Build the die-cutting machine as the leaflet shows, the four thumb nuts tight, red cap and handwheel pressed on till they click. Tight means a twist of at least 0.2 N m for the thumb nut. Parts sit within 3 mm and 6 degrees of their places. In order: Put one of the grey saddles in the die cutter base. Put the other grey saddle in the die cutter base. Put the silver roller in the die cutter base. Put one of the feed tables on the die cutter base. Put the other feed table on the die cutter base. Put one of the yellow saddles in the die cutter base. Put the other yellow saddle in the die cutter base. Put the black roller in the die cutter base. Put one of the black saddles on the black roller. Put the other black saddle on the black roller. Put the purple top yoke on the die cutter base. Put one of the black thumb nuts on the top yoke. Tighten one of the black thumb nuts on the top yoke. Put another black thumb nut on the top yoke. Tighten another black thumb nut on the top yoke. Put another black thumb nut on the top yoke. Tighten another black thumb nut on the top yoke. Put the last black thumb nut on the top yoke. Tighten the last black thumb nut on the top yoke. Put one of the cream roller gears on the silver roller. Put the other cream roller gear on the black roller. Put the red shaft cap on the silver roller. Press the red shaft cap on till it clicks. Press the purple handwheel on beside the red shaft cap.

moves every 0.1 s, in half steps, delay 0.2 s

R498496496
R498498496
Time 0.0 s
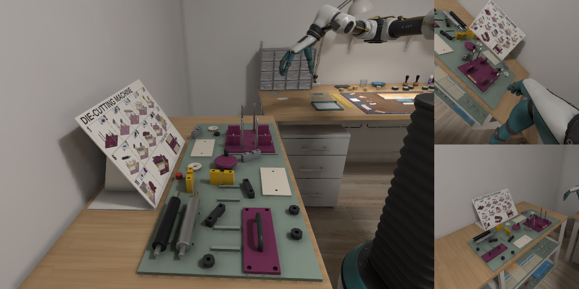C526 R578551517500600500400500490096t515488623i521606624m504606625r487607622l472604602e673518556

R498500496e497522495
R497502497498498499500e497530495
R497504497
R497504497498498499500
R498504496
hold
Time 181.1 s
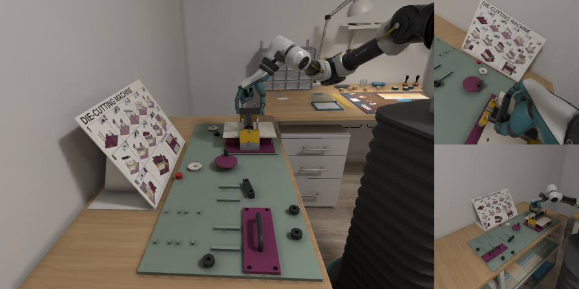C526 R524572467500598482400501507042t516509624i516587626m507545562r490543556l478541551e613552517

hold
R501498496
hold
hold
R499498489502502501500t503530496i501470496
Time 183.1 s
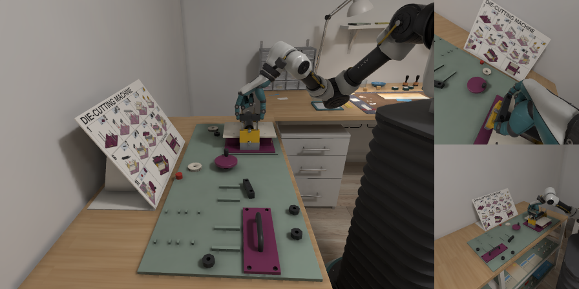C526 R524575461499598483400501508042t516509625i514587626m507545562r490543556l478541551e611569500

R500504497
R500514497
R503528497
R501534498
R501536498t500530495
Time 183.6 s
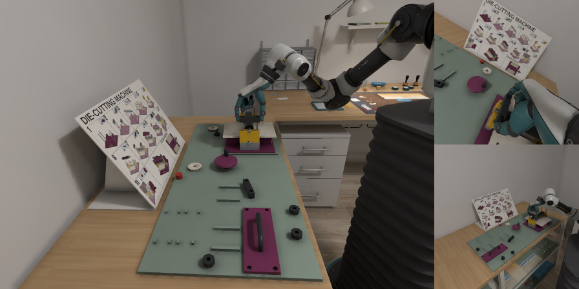C526 R524578461498598482400500508042t516509625i514587626m507545562r490543556l478541551e612571499

R501542498500502497500
R501536498
R500516497
R501504498
Rt503527496i502477497
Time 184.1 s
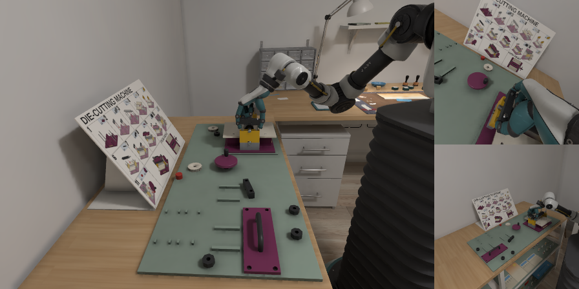C526 R524585461499598482400500509037t515511624i515582625m507545562r490543556l478541551e615574496

Rt503528495
hold
Rt502521497i501482498
Rt500507500i500494500
Rt500499500i500501500
Rt500497500i500503500
Rt500495500i500504500
Rt500489500i500510500m500499505r500498504l500499502
Rt500491500i500508500m500498507l500498505
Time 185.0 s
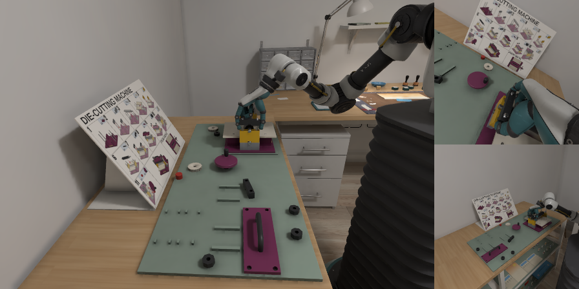C526 R524585461499598482400501509042t516508624i515586625m507545562r490543556l478541551e615574496

Rt500495500i500504500m500499508r500498507l500499504
Rm500500506r500500504
R500492497t500501500i500499500m500500505r500500504l500500502
R500486497
R501474498r500500502
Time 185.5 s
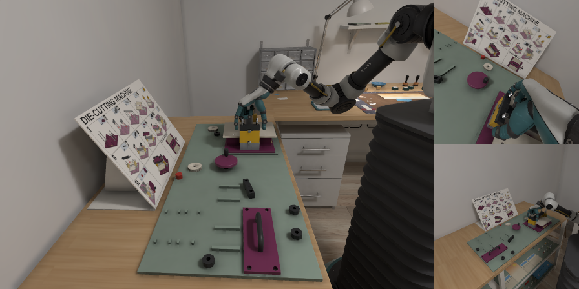C526 R524585461499598482400500509054t515499624i515594625m507544572r490541563l478540556e615574496

R501466498r500500502l501500502
R501460498
R501458496r500499501
R501456496l500499501
R501460498
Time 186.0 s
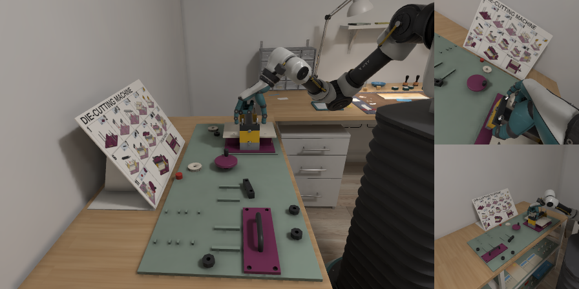C526 R524578461499598482400500509053t516500624i515593625m507543574r490541566l479540559e611570499

R501468498
R500478497
hold
hold
hold
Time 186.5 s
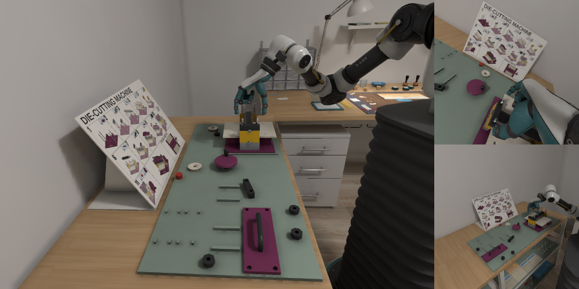C526 R524570461499598482400500509053t516500624i515593625m507543574r490540566l478539559e608566501

B499502502
B494509506
B487519513
R508492491 B479529519
B474536524
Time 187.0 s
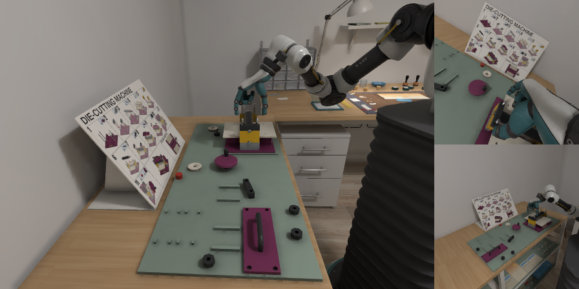C526 R525571456500598482400501507053t516500624i515593625m507543574r490540566l478539559e610567497

B471541527
B469543529
B469543529
B471541528
B475535524
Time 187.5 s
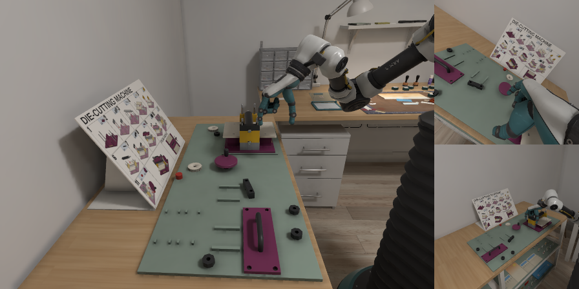C526 R543570426501598482400500497053t516500624i515593625m507543574r490540566l478539559e622567476

B480527519
B487518512
B494508506
hold
hold
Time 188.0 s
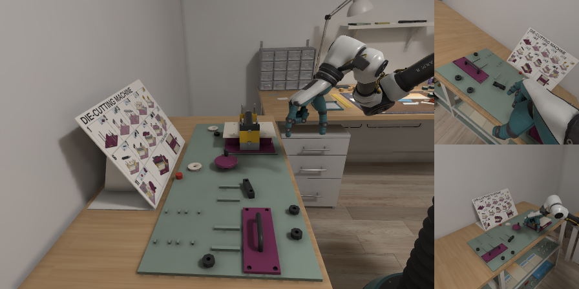C526 R556570410502598483400500491053t516500624i515593625m507543574r490540566l478539559e630566465

hold
hold
hold
hold
hold
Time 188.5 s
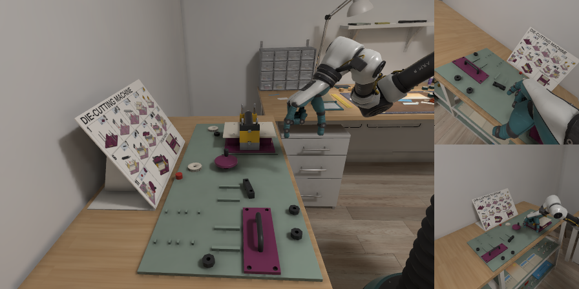C526 R554570410502598482400500491053t516500624i515593625m507543574r490540566l478539559e630567465

hold
R495498496500504500500t500497500i500503500
R489498494499510502500
R481502492497518503500
R473506492496526505500
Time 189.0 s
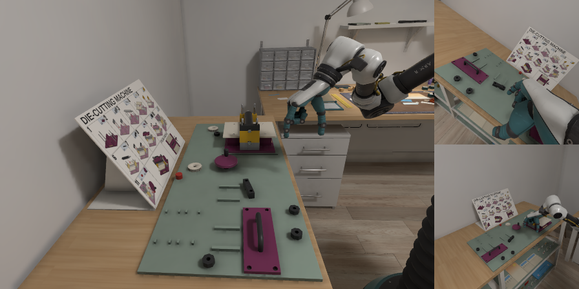C526 R553570410501598482400500495056t515498624i515596625m507543574r490540566l478539559e630569461

R465508490496532505500
R460508489496534505500
R460508489496536505500
R460508489496538505500
R460508489496538505500
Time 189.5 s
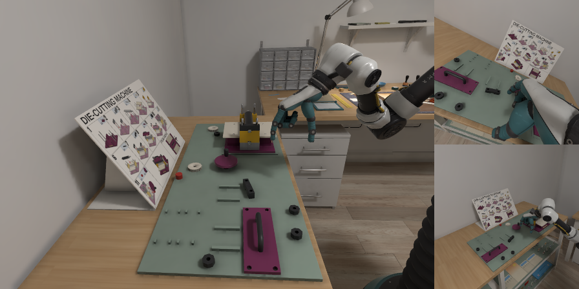C526 R543573408492597478403497523057t515497624i515596625m507543574r490540566l478539559e628578438

R460508489495536506500
R462508490495536506500
R462508490496538505500
R460508489496538505500
R462508487495536506500
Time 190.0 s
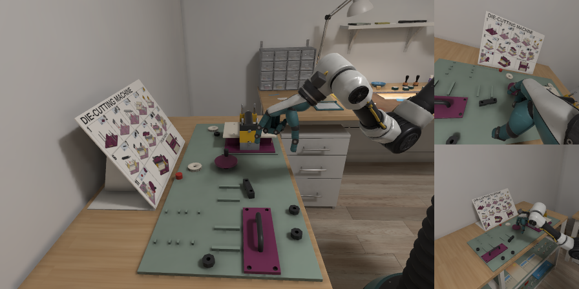C526 R532576405481596478416496554057t515497624i515596625m507543574r490540566l478539559e625578420

R463508488495536506500
R462508490495536506500
R465510490495536506500
R469514491496536505500
R476524491495536503500
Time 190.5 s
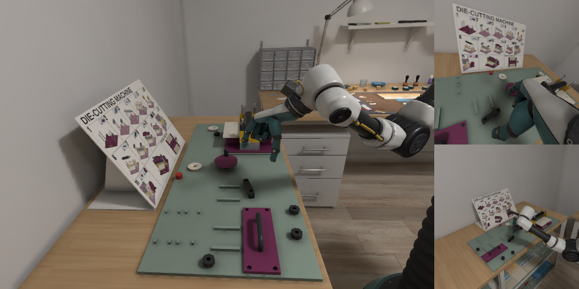C526 R521579402470594482439496579057t515497624i515596625m507543574r490540566l478539559e620574408

R485534493493538505500
R495544496495536506500
R503546497496536505500
R504546498496534505500
R504540498496528505500
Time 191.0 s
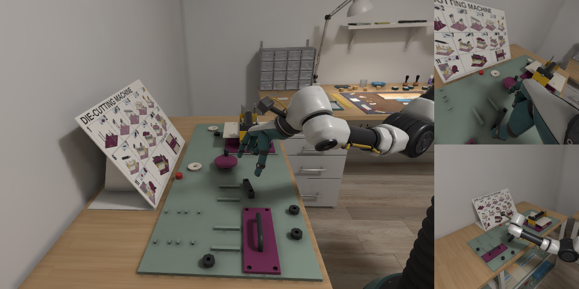C526 R516589401462592489468498595057t515497624i515596625m507543574r490540566l478539559e618571401

R504530498497520503500
R503516500497514500500
R503504500
hold
hold
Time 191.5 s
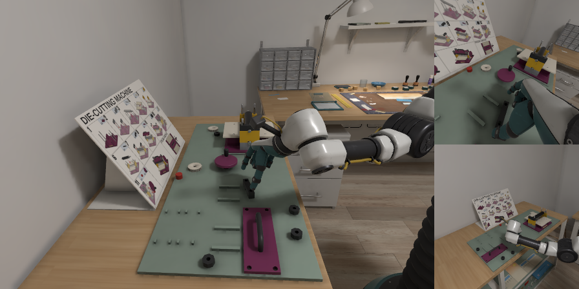C526 R516597401459591494485500599057t515497624i515596625m507543574r490540566l478539559e617569399

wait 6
R504496501
hold
hold
hold
R503502500
R503510500500500503500
R506524499
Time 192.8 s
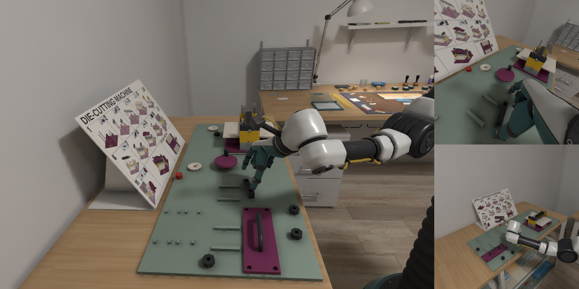C526 R517597401459591493485500599057t515497624i515596625m507543574r490540566l478539559e617569399

R507532498
R506532499
R503526500
R503516500
R503506500
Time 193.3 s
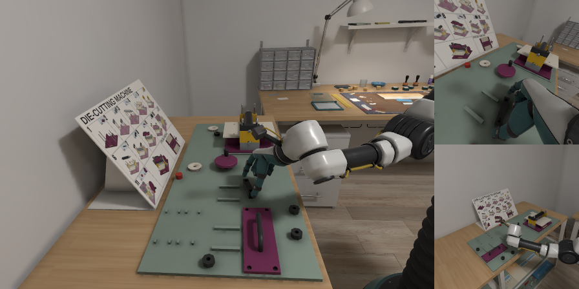C526 R517605401458590494485500599057t515497624i515596625m507543574r490540566l478539559e619571400

hold
hold
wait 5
Rt500506500i500494500
hold
Rt500505500i500494500
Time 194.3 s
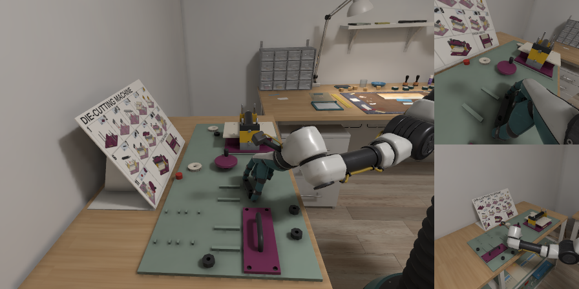C526 R517607401458590494485500599057t515498624i515596625m507543574r490540566l478539559e619571400

Rt500505500i500494500
Rt500505500i500494500
Rt500505500i500494500
Rt500506500i500493500
Rt500518499i501482499m500500497r500500497l501501498
Rt501529497i502472497
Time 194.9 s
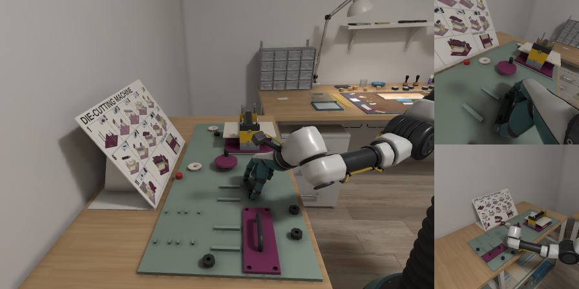C526 R517607401458590494485500599044t515505624i515586625m507543574r490540566l478539559e619571400

Rt502531497i503470496m500500497r500500497l501500497
R501490498t502532496i503469495m500500497r500500497l500500498
R501482498m500500497r500500497l500500498
R503464503500498500500m500500497r500500497l500500498
R502448510500494500500m500500497r500500497l501501498
R498436524500486500500
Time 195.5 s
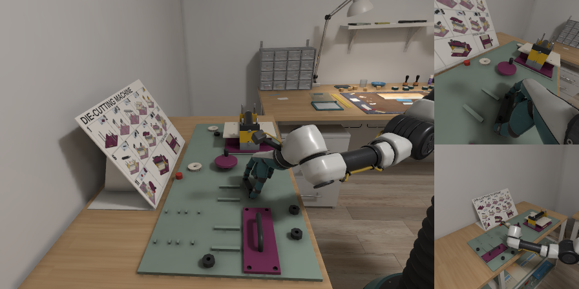C526 R517605401458590493485500599043t515507624i516585625m507543569r490540561l479540555e619571400

R493436541500478500500m500500497r500501498l500501498
R490438554500472500500
R490444561500466500500
R490446564500464500500t503532496m500501498r499501498l500501498
R490446564500464500500
